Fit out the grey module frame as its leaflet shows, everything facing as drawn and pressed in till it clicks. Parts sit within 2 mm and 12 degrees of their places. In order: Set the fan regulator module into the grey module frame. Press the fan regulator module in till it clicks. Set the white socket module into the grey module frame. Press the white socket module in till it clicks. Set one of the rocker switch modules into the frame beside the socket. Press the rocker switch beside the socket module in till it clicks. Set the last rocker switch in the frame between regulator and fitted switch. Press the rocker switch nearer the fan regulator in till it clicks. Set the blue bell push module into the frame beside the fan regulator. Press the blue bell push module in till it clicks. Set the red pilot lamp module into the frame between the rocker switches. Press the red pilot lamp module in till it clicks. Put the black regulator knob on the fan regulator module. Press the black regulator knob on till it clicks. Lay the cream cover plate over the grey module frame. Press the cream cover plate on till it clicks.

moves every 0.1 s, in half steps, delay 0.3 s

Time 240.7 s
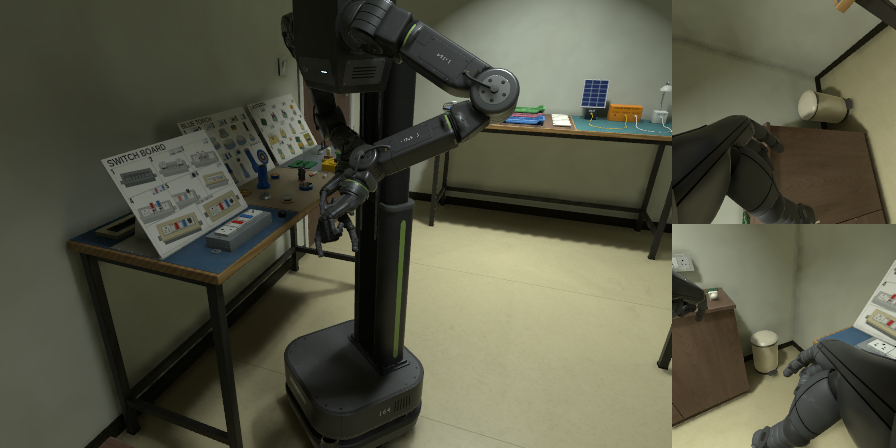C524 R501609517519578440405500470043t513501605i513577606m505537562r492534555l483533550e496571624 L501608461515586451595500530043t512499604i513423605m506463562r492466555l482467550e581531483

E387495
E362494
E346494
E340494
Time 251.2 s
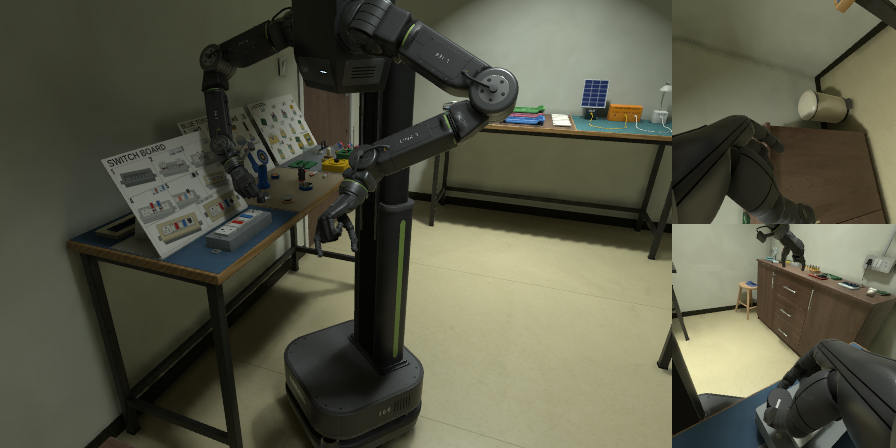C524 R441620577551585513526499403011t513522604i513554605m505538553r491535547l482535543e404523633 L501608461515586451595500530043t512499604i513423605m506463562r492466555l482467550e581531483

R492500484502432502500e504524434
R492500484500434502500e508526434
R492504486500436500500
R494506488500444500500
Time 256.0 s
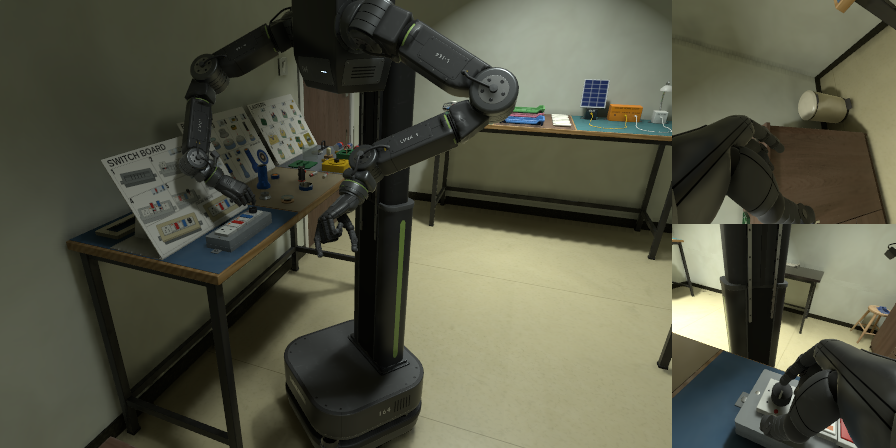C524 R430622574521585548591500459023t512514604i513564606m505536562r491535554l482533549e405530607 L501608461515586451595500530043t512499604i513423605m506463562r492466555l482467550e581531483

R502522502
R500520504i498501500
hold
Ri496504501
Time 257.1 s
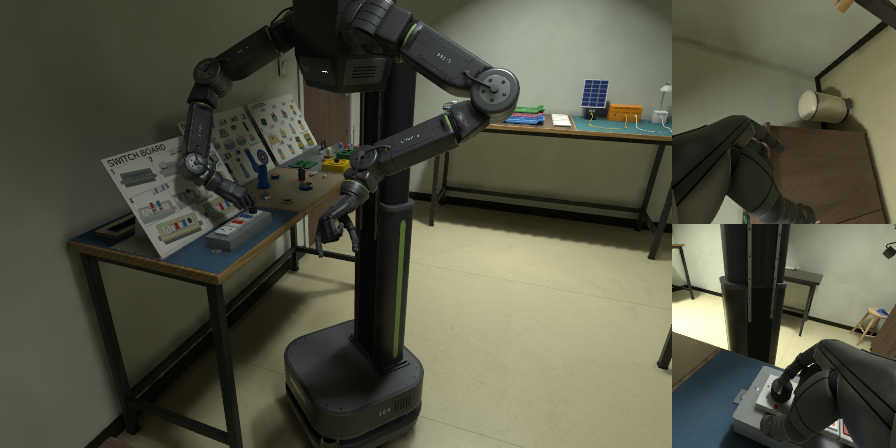C524 R430625574523585548591498460022t512514604i515562605m505536562r491534555l482533550e406533605 L501608461515586451595500530043t512499604i513423605m506463562r492466555l482467550e581531483

R504466502i496517496
R504446502i502497501
R502424502i504490502
R500406502i504490502
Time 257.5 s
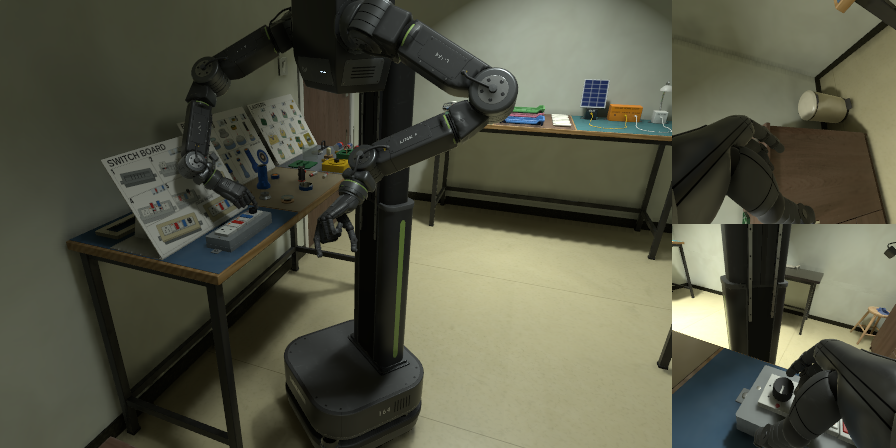C524 R429623574522585548591499460047t512502604i509587604m505536562r491534555l482533550e405530607 L501608461515586451595500530043t512499604i513423605m506463562r492466555l482467550e581531483

R500400502
R500406502
R502424502
R502444502
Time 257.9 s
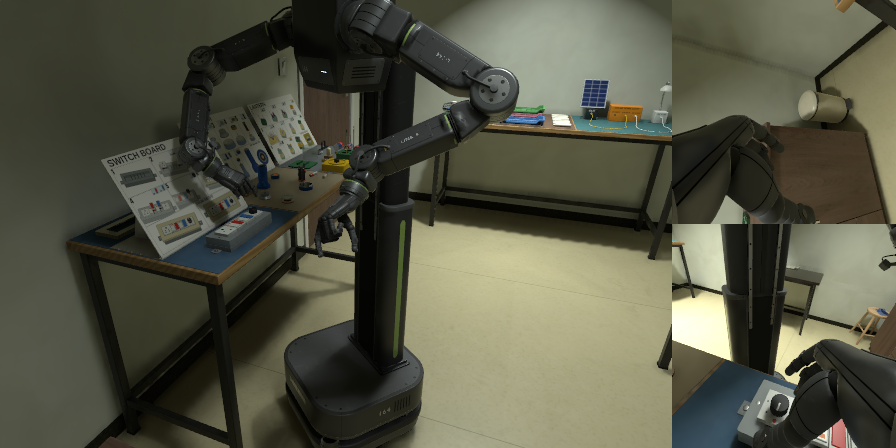C524 R429612574521585548591500460044t512501604i512579605m505536562r491534555l482533550e402523610 L501608461515586451595500530043t512499604i513423605m506463562r492466555l482467550e582531483

R502464502
hold
hold
hold
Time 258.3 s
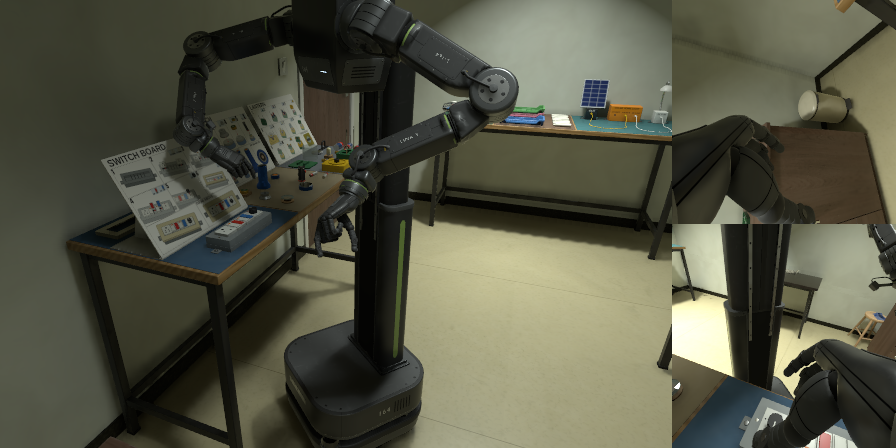C524 R429598574521585548591500460044t512501604i513578605m505536562r491534555l482533550e399513615 L501608461515586451595500530043t512499604i513423605m506463562r492466555l482467550e581531483

hold
Rm500500501
Rt500497500i502503500m499501510
Rt500493500i504508500m499511528
Rt500490499i505508500m499537539
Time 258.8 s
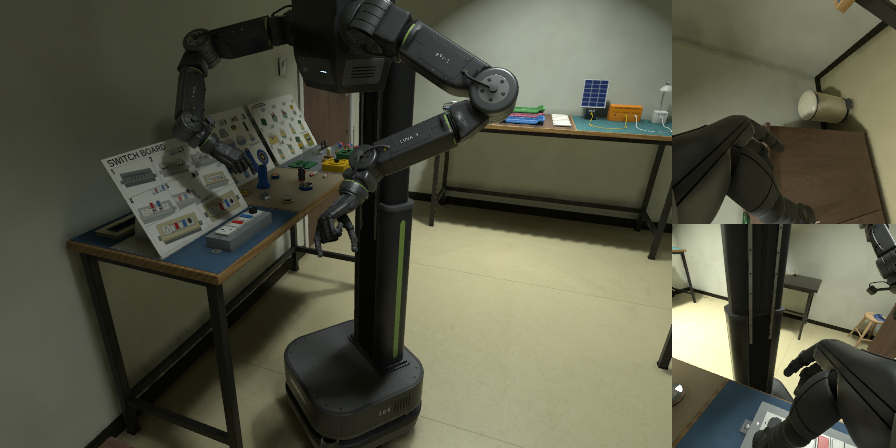C524 R429597574521585548591500460043t512501604i513578605m505536562r491534555l482533550e399512615 L501608461515586451595500530043t512499604i513423605m506463562r492466555l482467550e581531483

Rt500492499i505507499m501548530
Rm501534513
Rm501521501
hold
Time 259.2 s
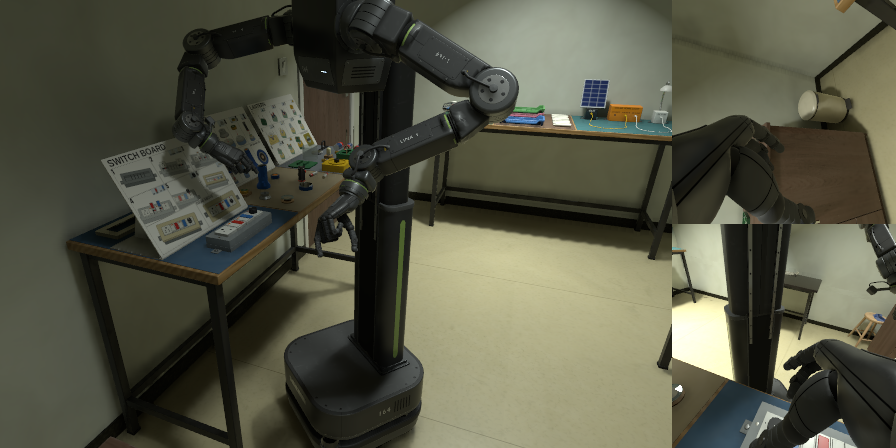C524 R429597574521585548591500460074t512491604i518587605m504568604r491534555l482533550e399512615 L501608461515586451595500530043t512499604i513423605m506463562r492466555l482467550e581531483

hold
R500498500498502500500m500502500
R500496492494504498500e498492498
R498490476486510496500e498490500
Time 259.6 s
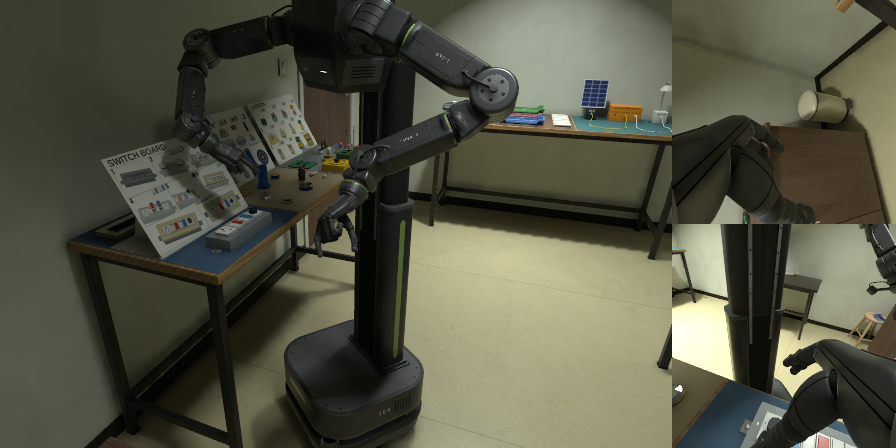C524 R429597574521585548591500460081t512490603i520589604m505589605r491534555l482533550e399512615 L501608461515586451595500530043t512499604i513423605m506463562r492466555l482467550e581531483

R494482452476518494500e498488504
R486470426464530494500e498484510
R472458402452540494500e496474508
R451444382442550498500e496468514
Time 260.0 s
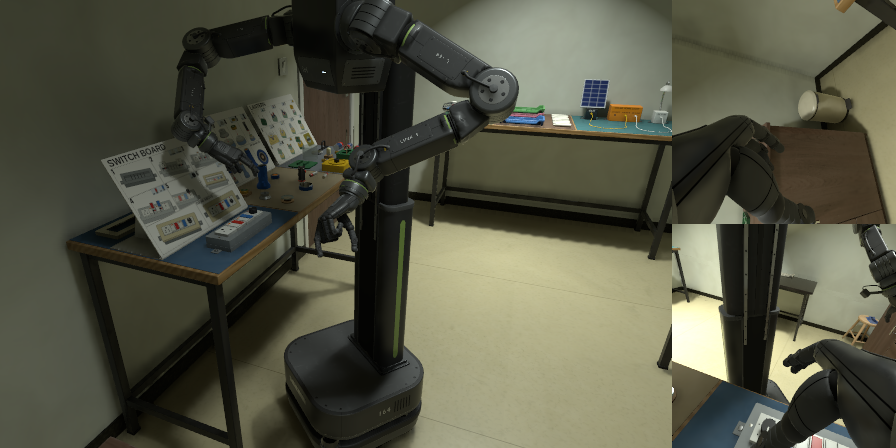C524 R429596572524587544590497457081t512490603i520589604m505590605r491534555l482533550e398512615 L501608461515586451595500530043t512499604i513423605m506463562r492466555l482467550e582531483

R427428364432560504500e496464516
R395410354428570512500e496458518
R359392355428580522500e498458524
R321378369434590530500e498454524
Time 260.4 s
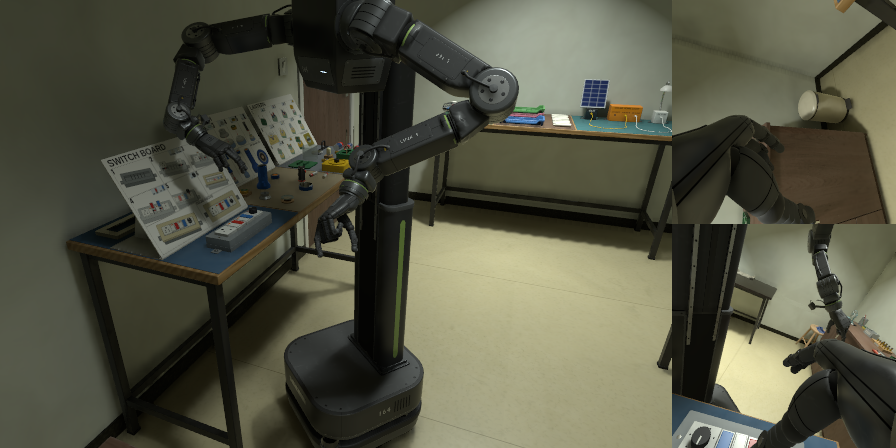C524 R423587551533594507575478438081t512490603i520589604m505590605r491534555l482533550e398506617 L501608461515586451595500530043t512499604i513423605m506463562r492466555l482467550e582531483

R291366395442600536500e502454528 Le500498498
R270362433456606540500e502452530 Le498498498
R262364477472608538500e504452530
R268374521490608532500e508450534
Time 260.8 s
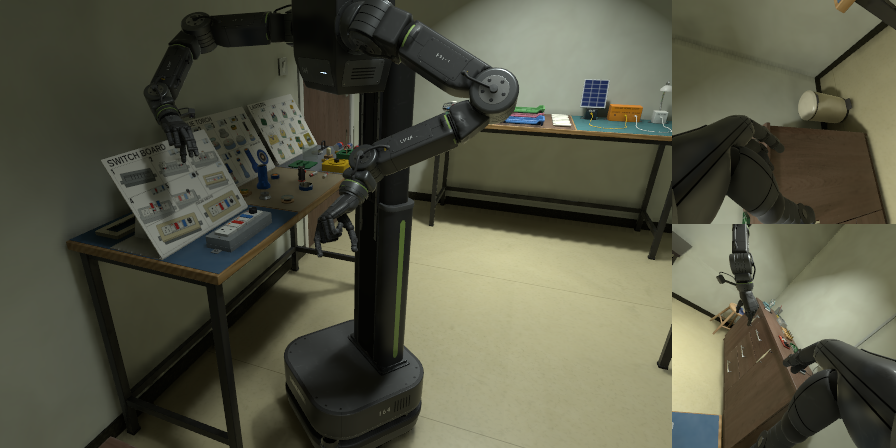C524 R396569526510591459545459421081t512490603i520589604m505590605r491534555l482533550e397498620 L501608461515586451595500530043t512499604i513423605m506463562r492466555l482467550e582531482

R290390561506602522500e508456532
R326408591520592508500e512458538
R373426611530578494500e512462538
R417440614534562480500e512468536
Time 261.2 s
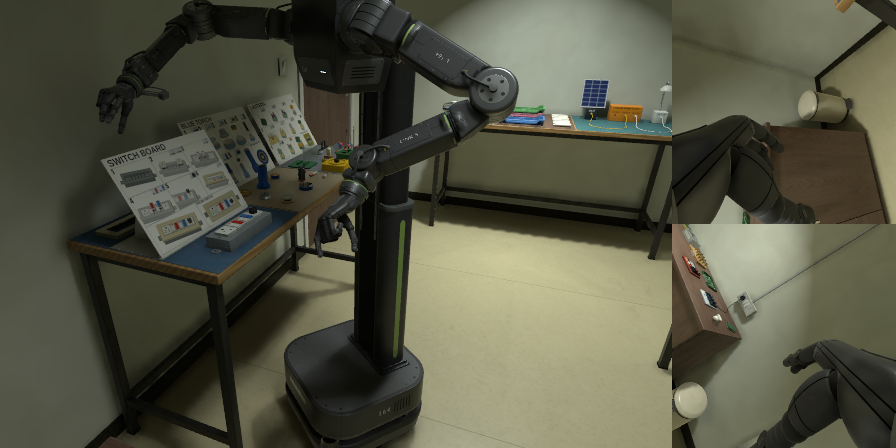C524 R355547525467584457501455411081t512490603i520589604m505590605r491534555l482533550e398489625 L501608461515586451595500530043t512499604i513423605m506463562r492466555l482467550e581531482

R457450608532546468500
R492456594530530460500
R520458576524514456500
R538458560518502456500e512472520
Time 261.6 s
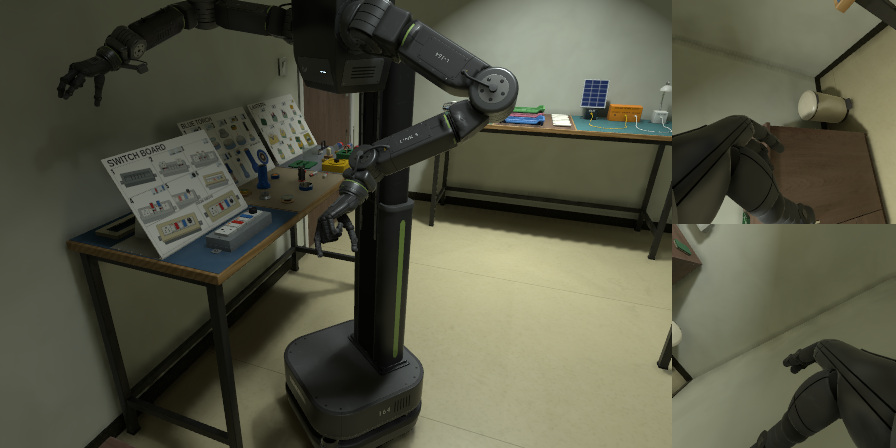C524 R337537544462592487463472412081t512490603i520589604m505590605r491534555l482533550e400483631 L501608461515586451595500530043t512499604i513423605m506463562r492466555l482467550e581531482

R548458544512492460500e512474518
R548460532508488464500e512476514
R544464522504486472500e508484510
R534472516500488478500e504490506
